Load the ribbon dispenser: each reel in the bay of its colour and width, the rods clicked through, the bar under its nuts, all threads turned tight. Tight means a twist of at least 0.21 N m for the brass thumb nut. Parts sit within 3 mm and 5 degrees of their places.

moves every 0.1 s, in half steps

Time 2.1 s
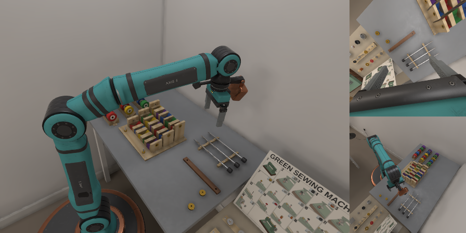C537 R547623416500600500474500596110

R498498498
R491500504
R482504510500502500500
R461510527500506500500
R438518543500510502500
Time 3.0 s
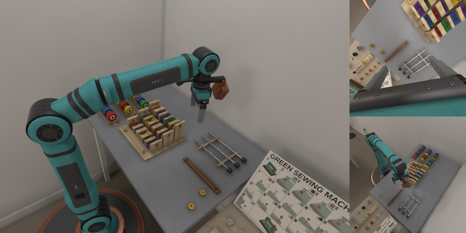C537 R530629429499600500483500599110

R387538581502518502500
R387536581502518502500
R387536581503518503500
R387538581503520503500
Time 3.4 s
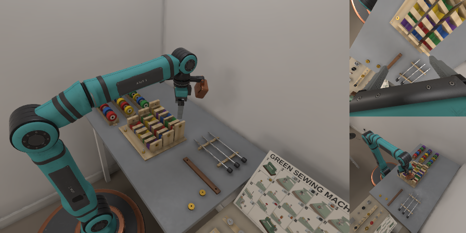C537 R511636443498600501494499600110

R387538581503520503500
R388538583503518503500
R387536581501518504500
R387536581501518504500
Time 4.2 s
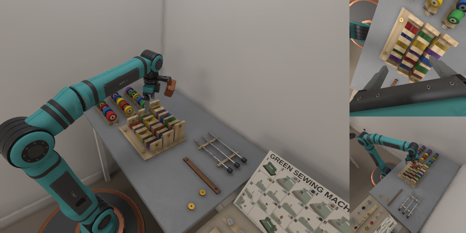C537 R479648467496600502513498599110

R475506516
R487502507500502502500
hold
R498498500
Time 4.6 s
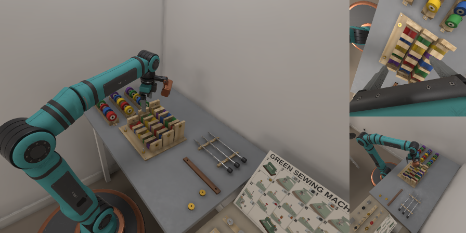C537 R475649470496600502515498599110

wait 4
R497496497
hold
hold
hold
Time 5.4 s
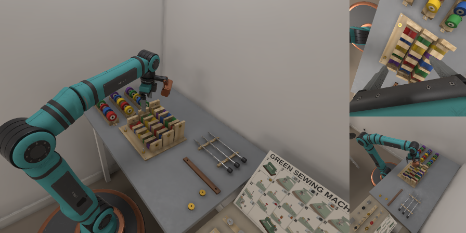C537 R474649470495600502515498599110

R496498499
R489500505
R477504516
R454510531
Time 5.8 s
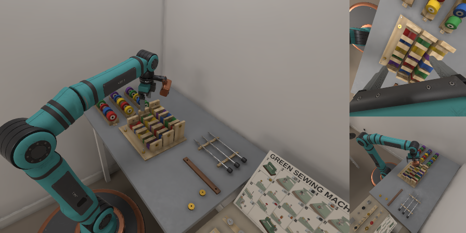C537 R472650472495600502515498599110

R433518548502502500500
R413524561502512502500
R401528572503524503500
R394532575501532504500
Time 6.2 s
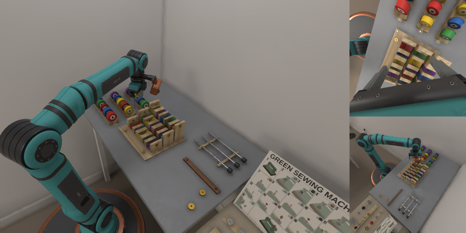C537 R461653480495600503521498598110

R389534581501536506500
R387536581501536506500
R387534581503534505500
R387534581503532505500
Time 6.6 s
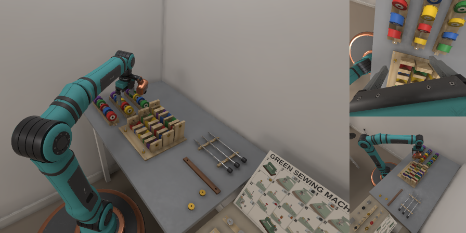C537 R440660496494600505543498590110

R387534581503530505462
R387534581503528505500
R387536581503528505500
R387536579503530505500
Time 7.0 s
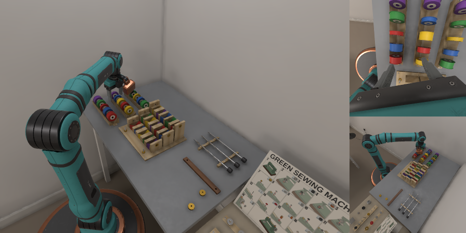C537 R422666510493600507557498582072

R387536581501532506500
R389536581501536506500
R389538581501538506500
R391540578503534505500
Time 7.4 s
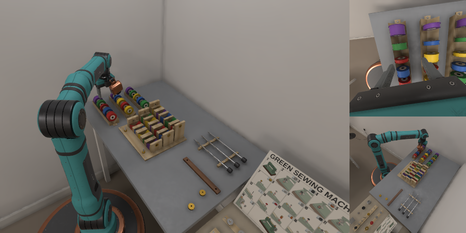C537 R404673523493599509573499569072

R394538575503526505500
R408536566503516503500
R424532554
R447526537
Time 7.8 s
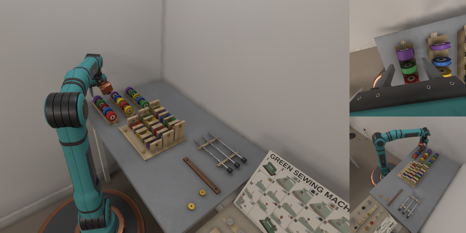C537 R389679534492599511579499562072

R468516522
R484510510
hold
hold
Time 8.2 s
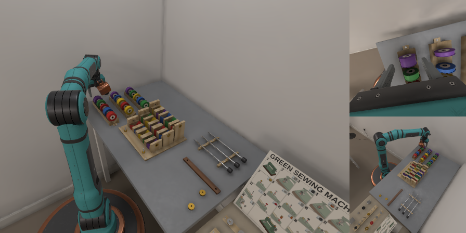C537 R386681536492599511579500561072

hold
R499508496
R499522496
R499542496
R499552496
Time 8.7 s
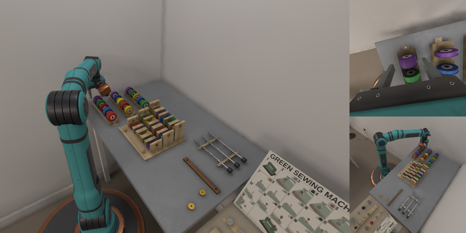C537 R386684536492599511579500562072

R499548496
R499534496
hold
R500506498
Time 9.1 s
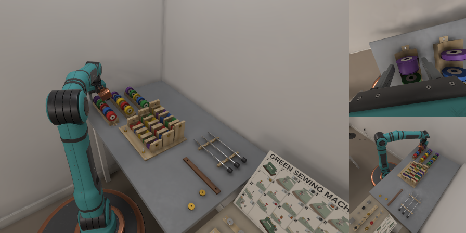C537 R386691536492599511579500562072

hold
R500498498500500500476
hold
hold
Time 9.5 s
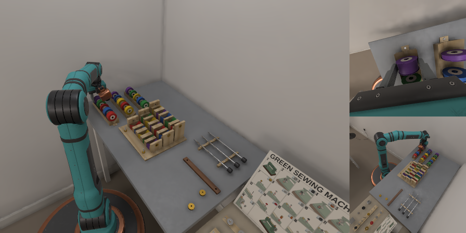C537 R386692536492599511579500562055

hold
R498496498
R498484498
R498468498500500500490
R501438496
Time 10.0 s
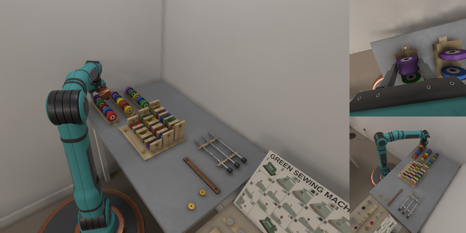C537 R386689536492599511579500561055

R506414490
R526400471
R550402450
R574422428
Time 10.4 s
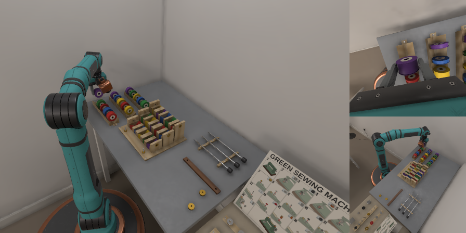C537 R391674531491599511579500562055

R587444414
R596466408
R601480403
R602492401
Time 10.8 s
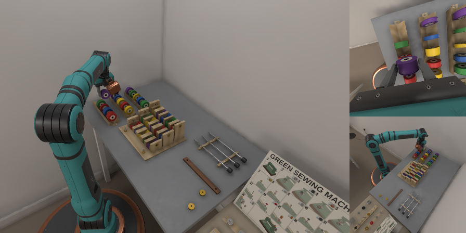C537 R408668516491599511579500562055

R602498401
R602502401
R602506401
R602510401
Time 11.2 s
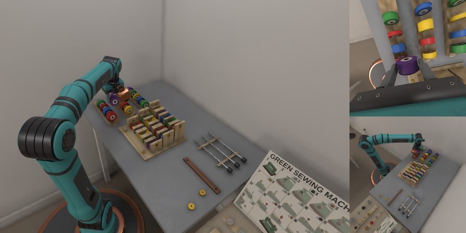C537 R425668500491599511579500562055

R603514403
R603516403
R603516403
R602516401
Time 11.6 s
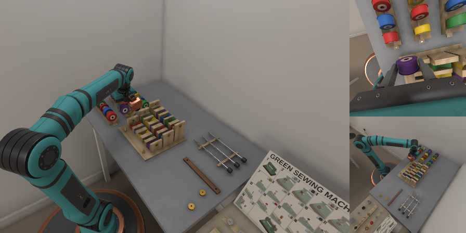C537 R442671484491599511579500562055

R602518401
R603518403
R603518403
R603518403
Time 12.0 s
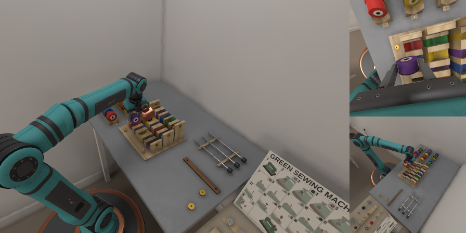C537 R460674468490599512579500562055

R601520403497500497500
R601520403
R598522408
R588522418
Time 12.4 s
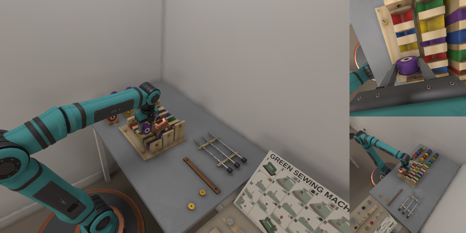C537 R474677454491599511579500562055

R571520433
R547518454
R527516473
hold
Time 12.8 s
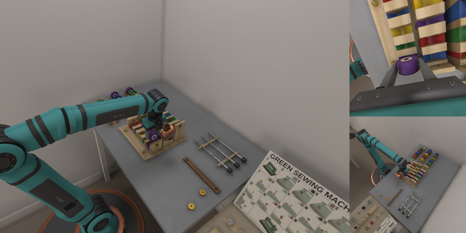C537 R484681445492599511579500562055

hold
hold
R498500500
hold
hold
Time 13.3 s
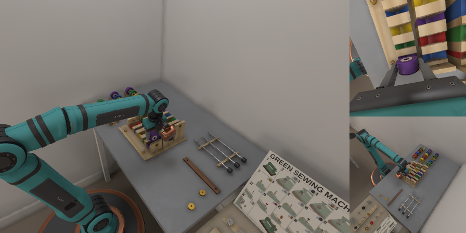C537 R485682444492599510579500562055

hold
R498510498
R498522498
R498534500
R498536500
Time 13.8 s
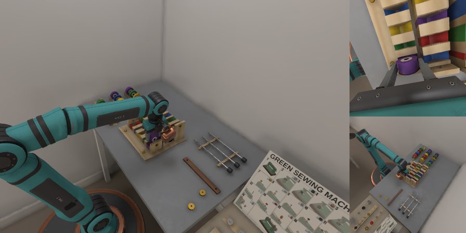C537 R485685444492599510579500562055

R498532500
R498524498
R498514498
R498506498
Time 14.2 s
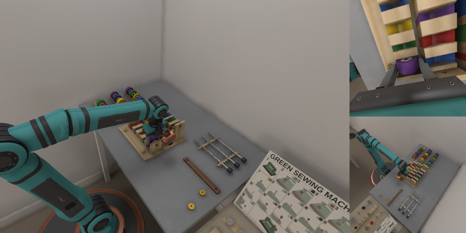C537 R485690445492599510579500562055

hold
hold
R498498500500500500510
R498498500500500500506
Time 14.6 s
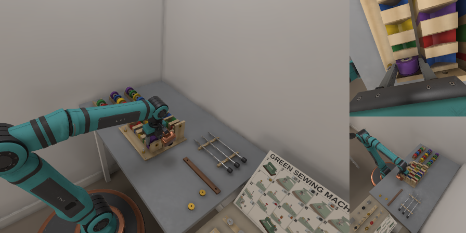C537 R485690445492599510579500562065

hold
hold
R498496498
R498486498
R498472498
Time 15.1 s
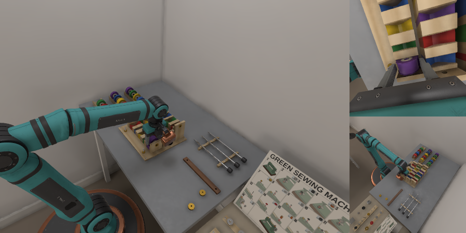C537 R485689445492599510579500562061

R497446503
R495422513
R483412541
R471418570
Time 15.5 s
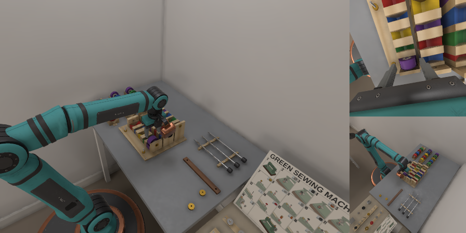C537 R483677448492599510579500562061

R459436598
R454452613498500498500
R452466622
R450476624497500497500
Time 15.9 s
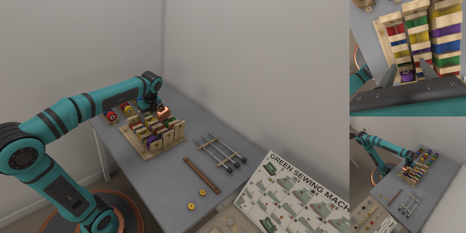C537 R476669467493599509579500562061

R449484627497500497500
R447490627
R447494627498500498500
R449498627498500498500
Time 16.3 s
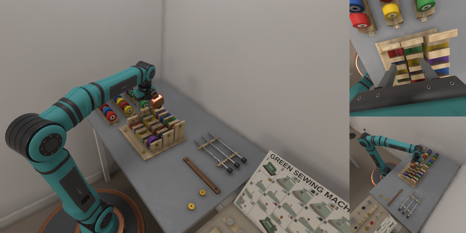C537 R468667488496600506579500562061

R449500627498500498500
R449502627498500498511
R449502627498500498500
R448504625498500498500
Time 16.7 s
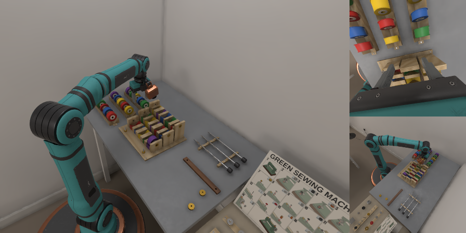C537 R460668509497600504579500562072

R448506625498500498500
R448506625498500498500
R450508624498500498500
R450508624497500497500
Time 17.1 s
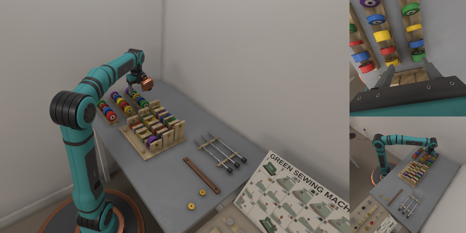C537 R451669531499600502579500562072

R450512622497500497500
R450516622497500497500
R451522620
R454530613
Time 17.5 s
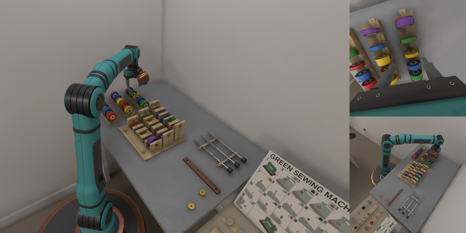C537 R444671549501600500579500561072

R464540586
R476546555
R487540525
R494528510
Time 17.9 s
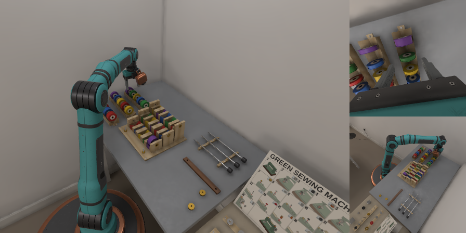C537 R440679561500600500579500561072

R496516501
hold
hold
hold
hold
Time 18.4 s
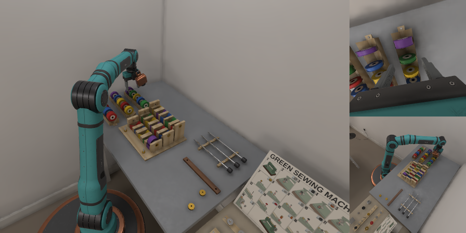C537 R439681561500600500579500561072

R500508498
R499522496
R499542496
R499552496
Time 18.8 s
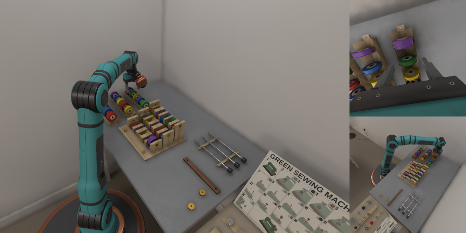C537 R440686561500600500579500561072

R500546498
R500532498
R498516498
R497506497
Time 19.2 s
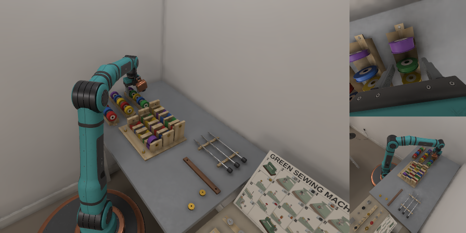C537 R440692561500600500579500561072

hold
hold
R500496498500500500476
hold
hold
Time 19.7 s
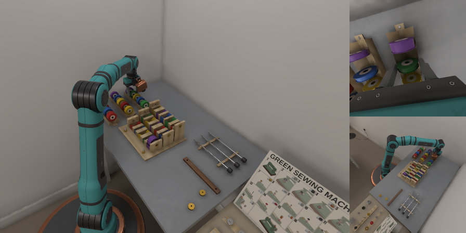C537 R439692561500600500579500561055

hold
R500492498
R500480498
R499456496500500500490
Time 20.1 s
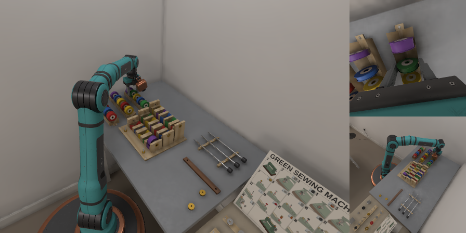C537 R440690561500600500579500561055

R499428496
R504406481
R513396458
R524404427
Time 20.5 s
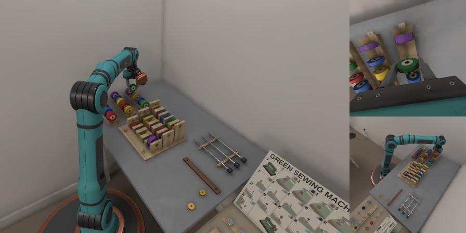C537 R441676558500600500579500561055

R533422400
R539446382
R543464373
R542478371
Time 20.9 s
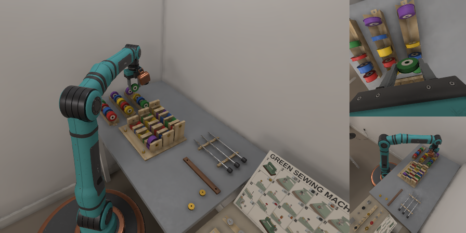C537 R448667538500600500579500561055

R544488369
R544496369
R546500368
R544504369
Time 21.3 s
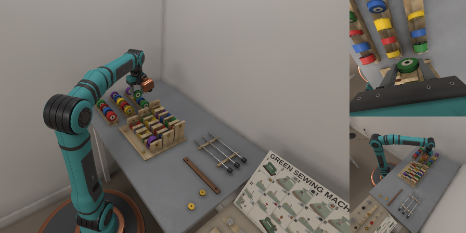C537 R455667517500600500579500562055

R544506369
R544508367
R544510369
R544512369
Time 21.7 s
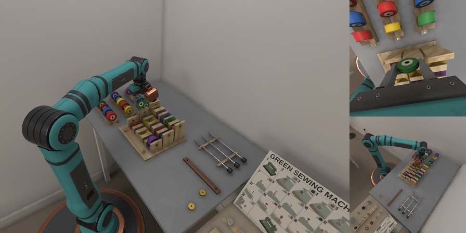C537 R462668498500600500579500562055

R544514369
R544516369
R544518369
R544522371
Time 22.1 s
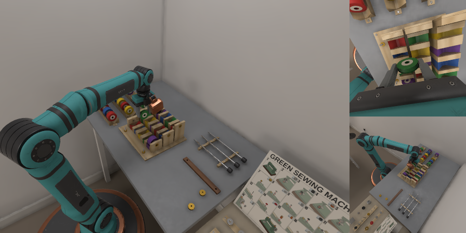C537 R470672473499600500579500562055

R545526373
R538532389
R529538413
R518540445
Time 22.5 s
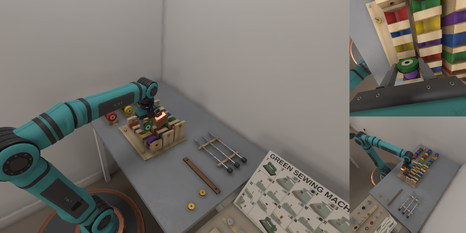C537 R476676457499600501579500562055

R510534471
R504522489
hold
hold
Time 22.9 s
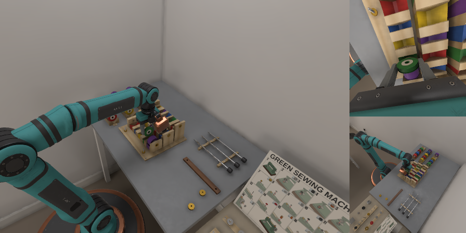C537 R478681453500600500579500562055

hold
R498510500
R498524500
R498536500
R498540498
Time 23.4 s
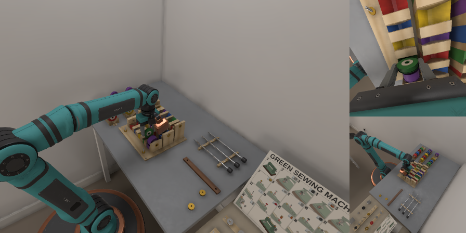C537 R478685454500600500579500562055

R498534498
R498526498
hold
hold
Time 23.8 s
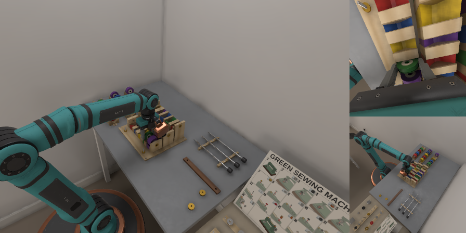C537 R478690453500600500579500561055

hold
hold
R498500500500500500510
R498500500500500500506
hold
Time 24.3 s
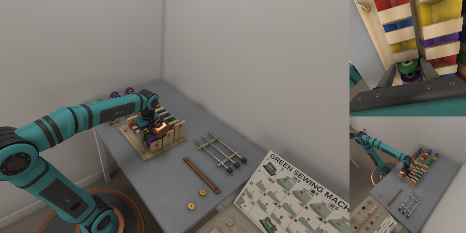C537 R478690454500600500579500561065

R500498498
R500492498
R498480498
R498460500
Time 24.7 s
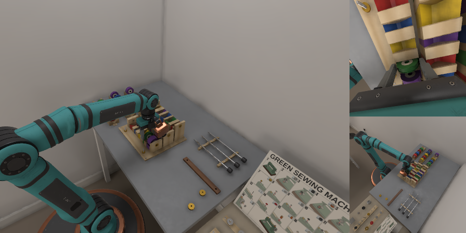C537 R478689454500600500579500561061

R497434503
R488416517
R471410542
R454424570
